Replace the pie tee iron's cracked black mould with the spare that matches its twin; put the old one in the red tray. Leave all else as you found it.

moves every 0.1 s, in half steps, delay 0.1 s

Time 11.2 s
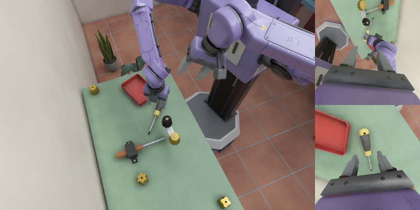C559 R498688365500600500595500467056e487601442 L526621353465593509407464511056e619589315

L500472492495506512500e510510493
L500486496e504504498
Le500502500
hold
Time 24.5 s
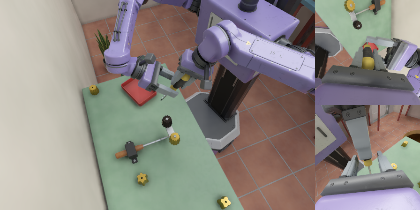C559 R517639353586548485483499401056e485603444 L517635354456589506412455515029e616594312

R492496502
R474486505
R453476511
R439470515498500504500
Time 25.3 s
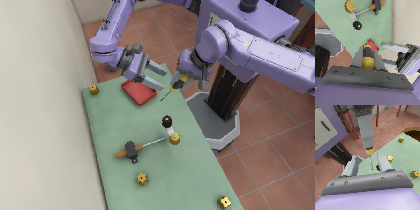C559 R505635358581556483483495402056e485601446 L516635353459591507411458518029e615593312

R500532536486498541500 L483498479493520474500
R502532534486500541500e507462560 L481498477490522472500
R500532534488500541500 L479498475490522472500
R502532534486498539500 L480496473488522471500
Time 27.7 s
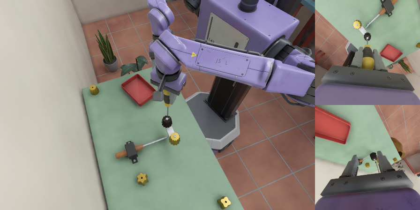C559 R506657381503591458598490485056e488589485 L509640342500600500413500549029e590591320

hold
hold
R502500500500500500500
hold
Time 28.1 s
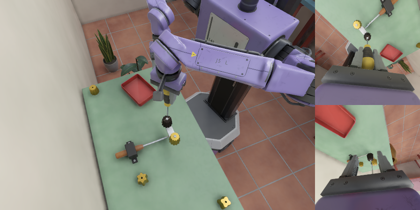C559 R506657381503591458600500508056e487591485 L509640342500600500413500549029e590591320

hold
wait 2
L500500498502506502500
L498500498502542502500
L498502498502584500500e489536479
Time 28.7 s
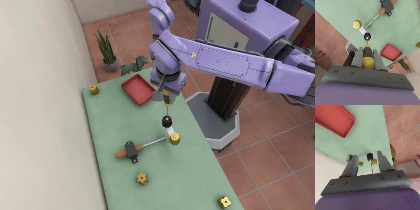C559 R506657381503591458600500508056e487591485 L508640342499600501414499552029e590592320

L498502500500612500500
L500504500500620500500
L500502502500620500500
L500502502500620500500e481546485
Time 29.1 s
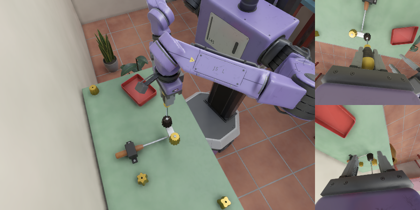C559 R505657381503591458600500508056e487590485 L508641342500600501467499594029e588598316

L500502502500620500500
L500504500502620498500
L500502500500620498500
L500502502500616500500e480544493
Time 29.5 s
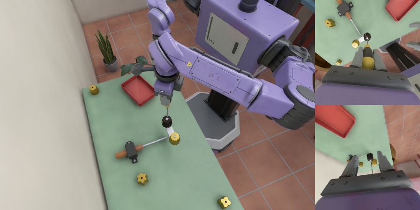C559 R506657381503591458600500508056e487591485 L508641342501600501533499594029e584606314

L500508502500590500500
L500514502500558500500
L500516502500528498500
L500514502500504500500
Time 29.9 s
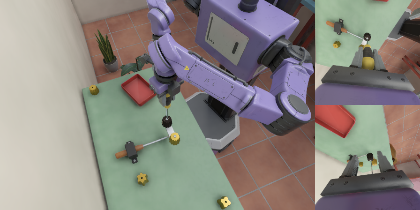C559 R506657381503591458600500508056e487590485 L508643342502600500582498557029e581613312

L502510500500458500500
L502506498500412498500
L502506498500382498500e516466503
L500506498502374496500
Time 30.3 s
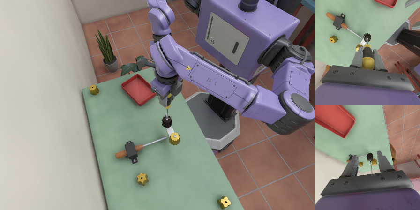C559 R506657382503591458600500508056e487590485 L508644342500600501561499579029e583612312

L500506498500374498500
L502506498500372498500
L502506500500372498500e515458513
L502506498502372498500
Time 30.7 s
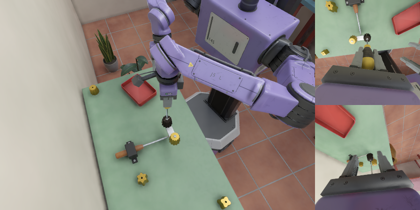C559 R506657382503591458600500508056e487590485 L508644342499600501486499599029e586604314

L502504500502374498500
L502504500502374500500
L502504502500372500500e513458521
L500504502502372500500
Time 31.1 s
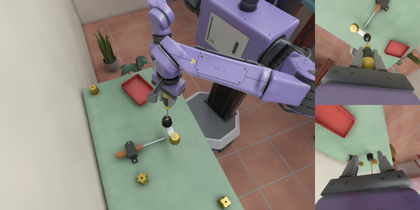C559 R506657381503591458600500508056e487590485 L509644342498600500419498559029e589596317

L500504502502374498500
L500504500502374500500
L500504502502374500500e508458534
L500504502500372500500
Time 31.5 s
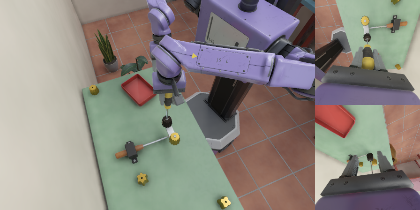C559 R506657381503591458600500508056e487590485 L509644342498600499401498483029e591588322

L498504502500372500500
L498504500500372500500e503460546
L500504500500374500500
L500504500500374502500
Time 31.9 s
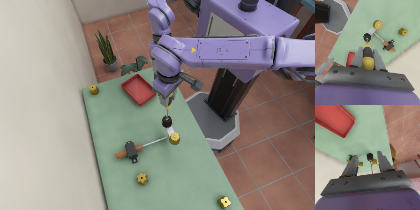C559 R506657382503591458600500508056e487590485 L509644342499600498443498418029e592580330

L500504500500374500500e497464556
L498504500498372500500
L498504498498372498500
L498504498498372500500e487476563
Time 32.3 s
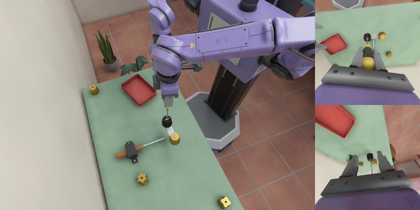C559 R506657381503591458600500508056e487590485 L509644343500600498509498400028e591574340

L500504498498374500500
L500504498498374500500
L500504498498374500500
L500504498498372498500
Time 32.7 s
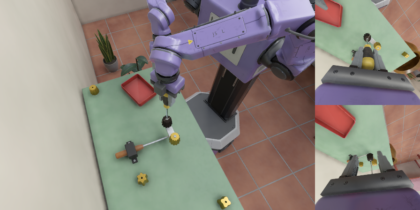C559 R506657381503591458600500508056e487591485 L508644343501600499584499445028e589569351

L500504498498372498500e481494559
L500504498498372498500
L500504498500374500500e486500541
L502504498500382500500e490502531
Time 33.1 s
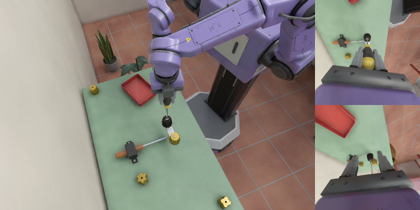C559 R505657382503591458600500508056e487590485 L508644343502600500599498512028e586568362

L502504498500418498500
L502504498500460498500
L502504500500488498500
L502504500
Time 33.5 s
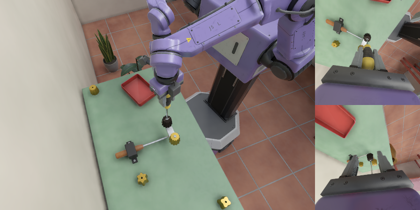C559 R506657382503591458600500508056e487591485 L508644342501600501578499563028e585568366

hold
L502502498
L502496498
L502488500500508498500
L502486500500546498500
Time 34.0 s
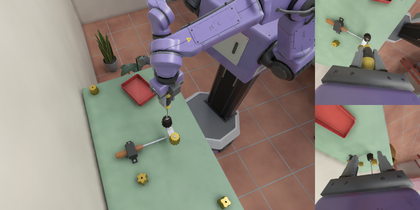C559 R506657381503591458600500508056e487591485 L508644342501600501577499563028e585568367

L502490502500590498500
L502496502500620500500e517500441
L500500500502630500500
L500500500502630500500
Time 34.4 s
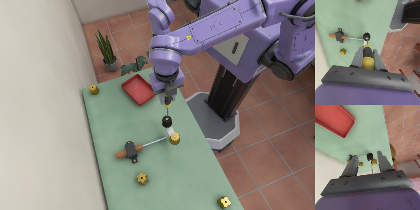C559 R506657382503591458600500508056e487591485 L508642343503600499597498522028e587568361

L502500500502630500500
L502498500500630500500
L502498500500630500500e514520433
L502498500500630500500
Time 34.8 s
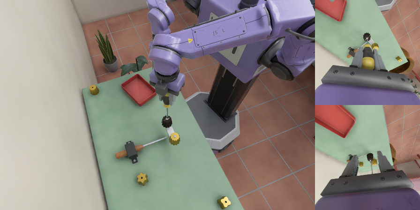C559 R506657381503591458600500508056e487590485 L508642342502600499582498443028e590570349

L502500500502630500500
L502500498502630500500e507534438
L502500498500630498500
L500500500500630500500
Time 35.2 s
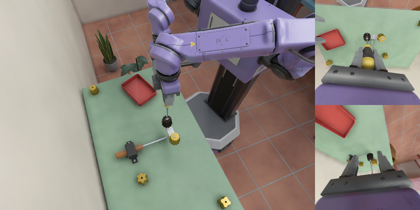C559 R506657381503591458600500508056e487590485 L509642342500600498512498401028e592575337

L500500500500630500500e501542444
L500500500500630500500
L500500498500630500500
L500500498500630500500e494548456
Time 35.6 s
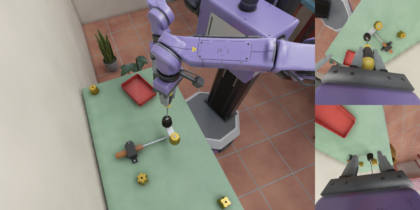C559 R506657381503591458600500508056e487590485 L509642342499600498435498424028e592582327

L500500500500632500500
L498500500500632500500
L498498500502630498500e486548471
L498498500500630498500
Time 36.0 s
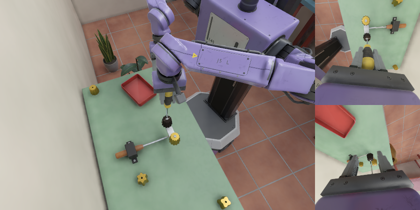C559 R506657381503591458600500508056e487590485 L509642342498600500400498499028e591591320

L500500500500630500500
L500500502500630500500e485548479
L500500502502630500500
L498500502502630500500
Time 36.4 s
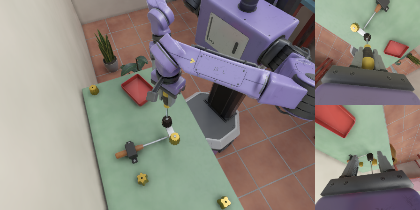C559 R506657381503591458600500508056e487591485 L508642342499600501432499573028e588599315

L498500500502630500500e477544489
L500500502500632500500
L500500502500632500500
L500500502500630500500e478546495
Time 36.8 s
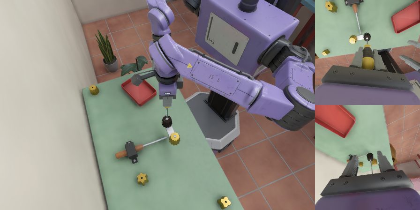C559 R506657381503591458600500508056e487590485 L508642342501600502498498600028e584608313

L500500502500624500500
L500504502500596500500
L500506502500562500500
L500510502500528498500
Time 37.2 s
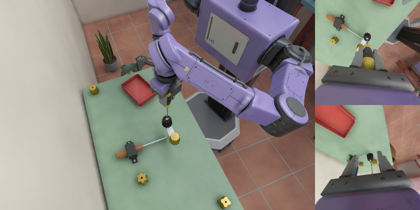C559 R506657381503591458600500508056e487590485 L508643342502600501576498565028e581616312

L502512500500502498500
L502508500500458500500
L502504500500414500500e512478499
L502504500500384498500
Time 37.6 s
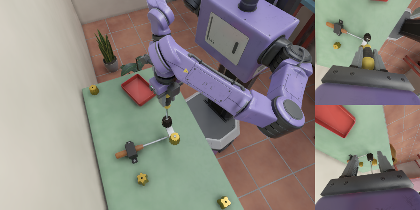C559 R506657381503591458600500508056e487590485 L508644342501600501579499562028e581617312

L500504498502374498500
L500504498502372498500e518458505
L502504498502372498500
L502504500500374498500
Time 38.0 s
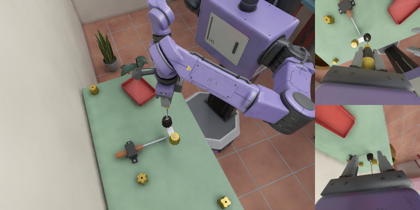C559 R506657381503591458600500508056e487590485 L508644342500600501515499599028e584610312

L502504500500374498500e517458511
L500504500500374498500
L500504500500374498500
L502504500500374500500e515456517
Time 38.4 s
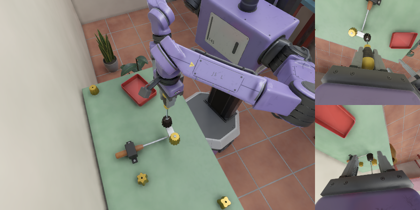C559 R506657381503591458600500508056e487591485 L508644342499600501440499580028e587602314

L502504500500374500500
L500504500500374500500
L500504500502374500500e510458528
L500504502500374500500
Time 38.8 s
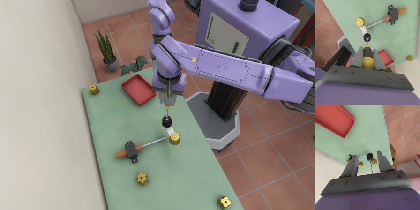C559 R506657381503591458600500508056e487590485 L509644342498600500401498513028e590593318

L500504502500374500500
L500504502500374500500e504456536
L498504500500374500500
L498504500500374500500
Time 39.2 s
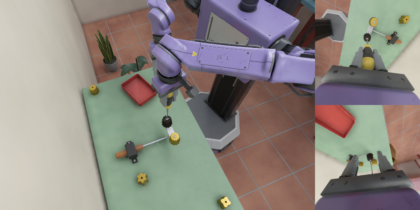C559 R506657381503591458600500508056e487591485 L509644342499600499416498446028e591585324

L498504500500374500500e499460548
L498504500498374500500
L500504500498374500500
L500504500498374500500e495468556
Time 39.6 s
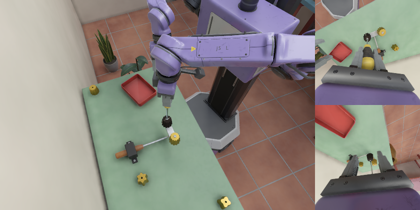C559 R506657382503591458600500508056e487590485 L509644342500600498480498402028e591578333

L500504500498374500500
L498504498500374500500
L498504498500374498500
L500504498498374498500e485480563
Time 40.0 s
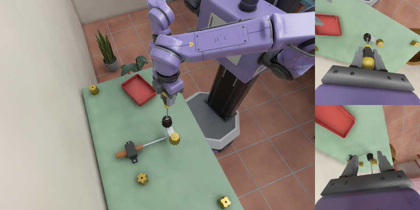C559 R506657381503591458600500508056e487591485 L509644343501600499564498423028e590572343

L500504500498374498500
L500504500498374498500
L500504498498374498500
L500504498498374498500e483494559
